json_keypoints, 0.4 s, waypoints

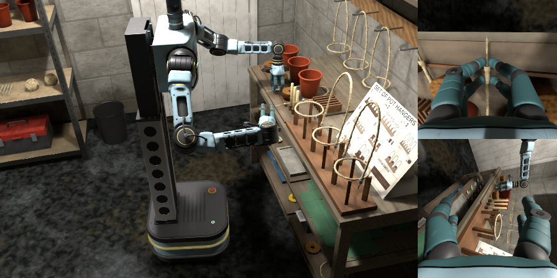R 391 -216 927, 4 92 -38, 20 37 91, 112, tips 19 -66 131, 19 66 131, -19 66 131, -19 -66 131. L 518 313 777, -4 -18 -98, -17 97 -17, 1, tips 18 8 132, 19 -9 132, -19 -11 131, -19 11 131. Base. Camera 208 -1694 1931, -3 81 -59, 100 -1 -7
{"right": {"points": [386.7, -326.2, 973.2, 377.7, -239.9, 867.3, 404.5, -191.1, 986.6], "thumb": [18.6, -66.0, 131.1], "index": [18.6, 65.8, 131.2], "middle": [-18.6, 65.9, 131.1], "ring": [-18.6, -65.9, 131.1]}, "left": {"points": [522.6, 333.7, 895.2, 516.5, 322.8, 775.4, 520.1, 302.2, 778.9], "thumb": [18.1, 8.2, 131.6], "index": [18.6, -9.2, 131.8], "middle": [-18.6, -11.0, 131.1], "ring": [-18.6, 11.5, 130.7]}, "base": [0.0, 0.0, 0.000]}

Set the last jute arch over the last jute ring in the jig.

{"right": {"points": [386.5, -326.2, 973.3, 377.5, -239.9, 867.4, 404.2, -191.2, 986.8], "thumb": [18.6, -65.8, 131.2], "index": [18.6, 65.7, 131.2], "middle": [-18.6, 65.7, 131.2], "ring": [-18.6, -65.7, 131.2]}, "left": {"points": [533.4, 347.3, 918.4, 524.4, 321.8, 801.0, 528.0, 302.9, 806.6], "thumb": [18.1, 7.5, 130.5], "index": [18.6, -6.4, 131.2], "middle": [-18.6, -8.6, 130.3], "ring": [-18.6, 9.2, 130.0]}, "base": [0.1, -0.1, 0.000]}
